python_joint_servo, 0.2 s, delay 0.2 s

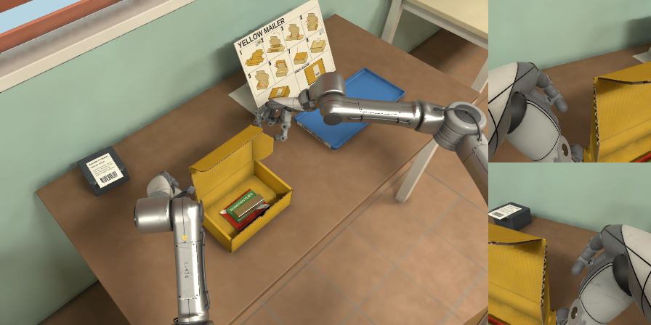R joints 77 55 -64 84 84 -46 52, 819 -161 970, -2 53 -85, 100 9 4, 30, tips 14 19 122, 16 83 124, 7 47 81, -11 44 71. L joints 63 38 -28 80 66 -70 42, 823 153 971, -3 -53 -85, -99 12 -3, 29, tips 15 -19 122, 16 -82 123, 7 -47 80, -11 -44 71. Torso joints 592. Base. Camera 263 456 1901, 44 -42 -79, -69 -73 0
right.servo_j([1.346, 0.958, -1.121, 1.466, 1.469, -0.795, 0.905])
right.gripper.move(0.030)
right.move_thumb(0.014, 0.019, 0.122)
right.move_index(0.016, 0.083, 0.124)
right.move_middle(0.007, 0.047, 0.081)
right.move_ring(-0.011, 0.044, 0.071)
left.servo_j([1.094, 0.671, -0.496, 1.398, 1.143, -1.213, 0.730])
left.gripper.move(0.029)
left.move_thumb(0.015, -0.019, 0.122)
left.move_index(0.016, -0.082, 0.123)
left.move_middle(0.007, -0.047, 0.080)
left.move_ring(-0.011, -0.044, 0.071)
torso.move(0.592)
base.move(0.000, 0.000, 0.000)

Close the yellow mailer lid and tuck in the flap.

right.servo_j([1.265, 0.983, -1.110, 1.577, 1.151, -0.592, 0.941])
right.move_thumb(0.015, 0.020, 0.122)
left.servo_j([1.008, 0.675, -0.488, 1.526, 0.990, -1.011, 0.623])
left.move_index(0.017, -0.083, 0.124)
left.move_ring(-0.011, -0.043, 0.070)
